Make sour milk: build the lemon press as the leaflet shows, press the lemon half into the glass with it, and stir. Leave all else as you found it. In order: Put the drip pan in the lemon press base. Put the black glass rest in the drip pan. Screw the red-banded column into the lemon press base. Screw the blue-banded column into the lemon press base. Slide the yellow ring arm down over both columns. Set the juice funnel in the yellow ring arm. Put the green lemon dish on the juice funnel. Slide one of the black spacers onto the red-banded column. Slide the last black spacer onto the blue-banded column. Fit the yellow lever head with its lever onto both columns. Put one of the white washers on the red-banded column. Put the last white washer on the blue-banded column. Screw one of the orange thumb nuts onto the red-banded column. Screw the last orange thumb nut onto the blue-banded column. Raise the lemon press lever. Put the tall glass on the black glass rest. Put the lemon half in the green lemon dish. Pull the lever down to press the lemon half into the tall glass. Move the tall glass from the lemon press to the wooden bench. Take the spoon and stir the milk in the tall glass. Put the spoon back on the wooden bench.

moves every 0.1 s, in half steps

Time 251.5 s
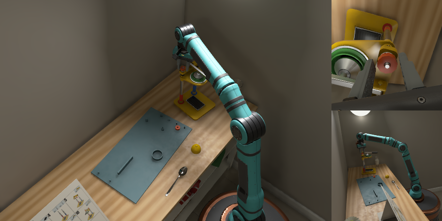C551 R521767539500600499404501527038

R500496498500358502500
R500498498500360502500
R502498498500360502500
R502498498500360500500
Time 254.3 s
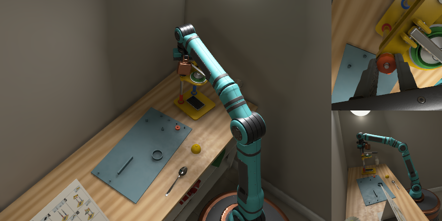C551 R521767539500600500600500498027

R502496498500628500500
R502496498500638500500
R502498498500640500500
R502498498500640500500
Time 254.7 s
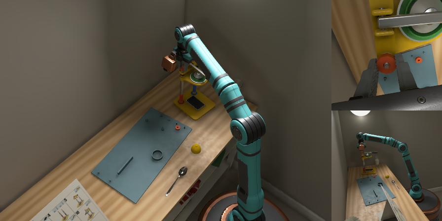C551 R521767539500600500569500427027

R502496498500640500500
R502496498500640500500
R502496498500640500500
R502496498500640500500
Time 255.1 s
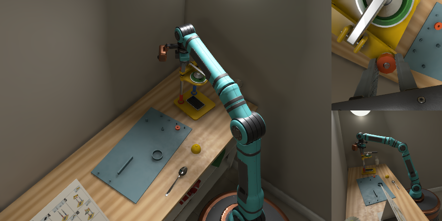C551 R521767539500600500495500400027

R502496498500640500500
R502496498500640500500
R502496498500642500500
R502496498500642500500
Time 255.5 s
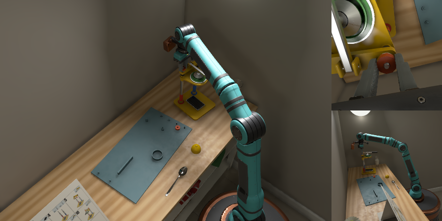C551 R521767539500600500424499435027

R502496498500642498500
R502496498500640498500
R502498498500640498500
R502498498500640500500
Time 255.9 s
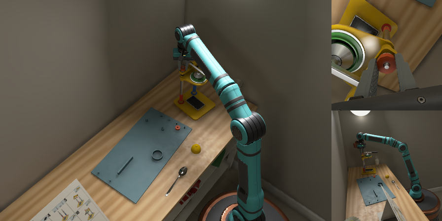C551 R521767539499600500401499511027

R502498498500630500500
R502498498500486500500
hold
hold
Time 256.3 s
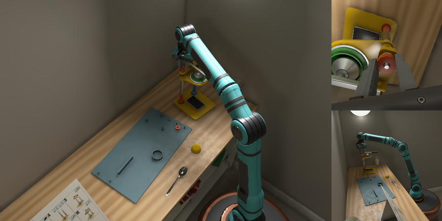C551 R521767539499600500403499525027

hold
hold
R500498498500514500500
R500498498500534500500
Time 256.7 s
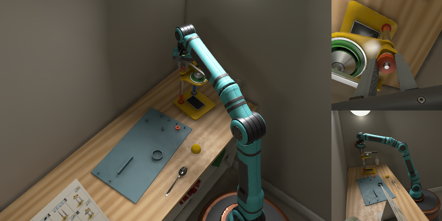C551 R521767539499600500402500519027

R502498498500550500500
R502498498500554500500
R502498498500556500500
R502498498500556500500
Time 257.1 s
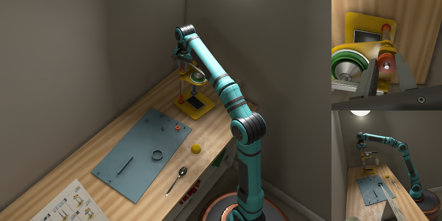C551 R521767539499600500411499546027

R502498498500556500500
R502498498500556500500
R502498498500558500500
R502498498500556500500
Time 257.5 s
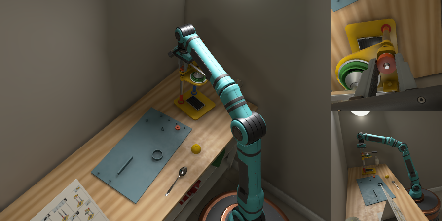C551 R521767539499600500430499571027

R502498498500540500500
hold
hold
hold
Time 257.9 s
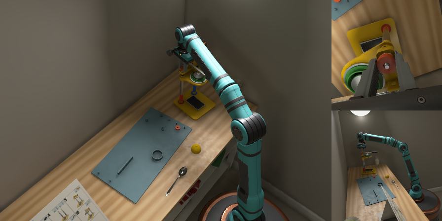C551 R521767539499600501439499579027

hold
R502498498500504500515
hold
hold
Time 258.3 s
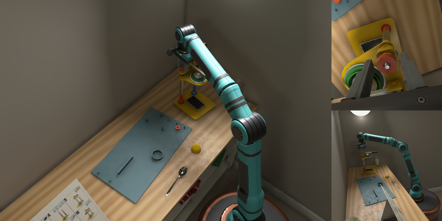C551 R521767539499600501440499580042

hold
R502484498
R502462498
R501440494502500498503
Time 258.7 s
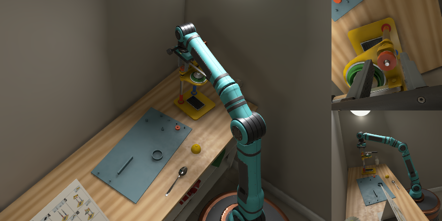C551 R521764539499600501440499580042

R502424486504500497500
R503434469507488495500
R507460448513468492500
R507500424516444485500
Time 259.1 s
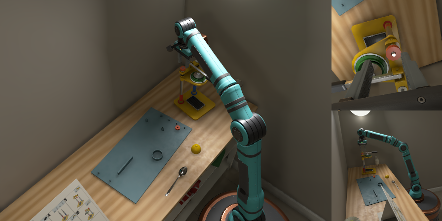C551 R521755534502600505432498574045

R506536406517426481500
R502566396515414479500
R500590392510408478500
R496606395503404481500
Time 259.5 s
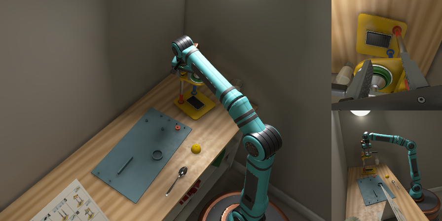C551 R522766517509598516406503533045

R492618398495404483500
R489624402488404488500
R486630407482406491500
R481636412479406496500
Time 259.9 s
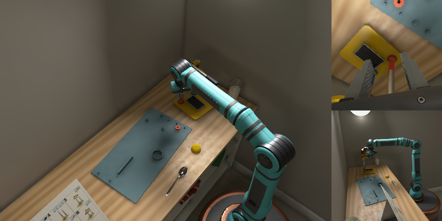C551 R519788501508599514403511477045

R478640421476406500500
R478642433476408504500
R480642445477412506500
R485628460483424507500
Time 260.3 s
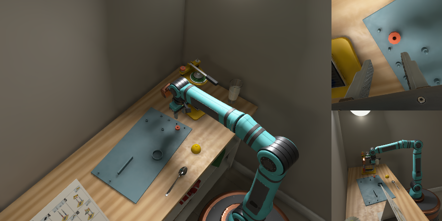C551 R516812490502600504428504430045

R490604475489442506500
R496568487494462503500
R499534494
R502512498
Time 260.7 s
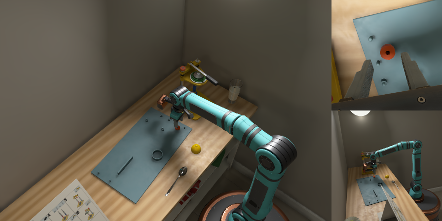C551 R515824488500600500445501416045

hold
hold
hold
R498516500500502502500
R496534501498504502500
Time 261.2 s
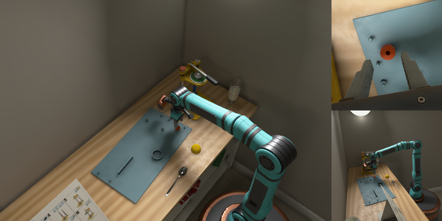C551 R515824488500600500445500416045

R496552501
R496556501
R498548500500502500500
R500536498
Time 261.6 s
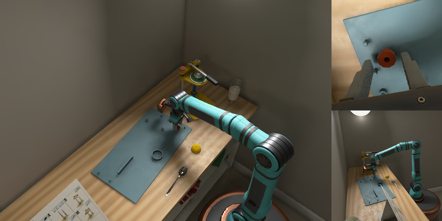C551 R514833489500600499444499417045

R502520498
R502508498
hold
hold
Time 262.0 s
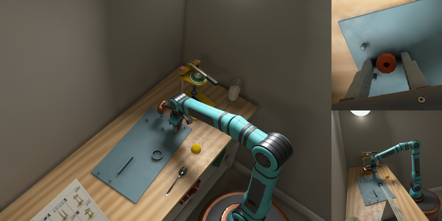C551 R514836488500600500443499418045

R502498500500500500470
hold
hold
hold
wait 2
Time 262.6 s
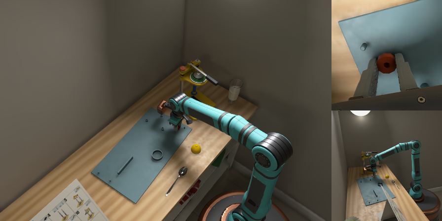C551 R514836489500600499443499418027

R502474500
R502448500
R508418509
R514400520502500498500
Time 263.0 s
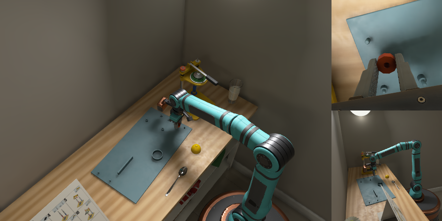C551 R514828489500600500443499418027

R525378538501500496500
R532360555503498493500
R538350568503494493500
R542348576503490491500
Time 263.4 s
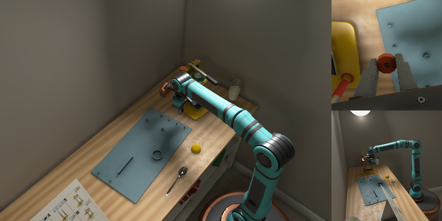C551 R519805499503600501445502417027

R545348582503486491500
R543350586503484491500
R545356594503480493500
R545360598501478494500
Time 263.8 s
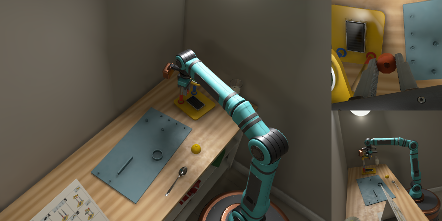C551 R526781513506600503453505412027

R545368608499476496500
R544374614499474496500
R544388626498470500500
R544406636496466503500
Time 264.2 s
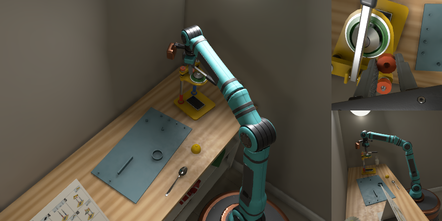C551 R533760533507600503468505405027

R541438645495460507500
R535472644493458509500
R524506618495464509500
R516528582497474507500
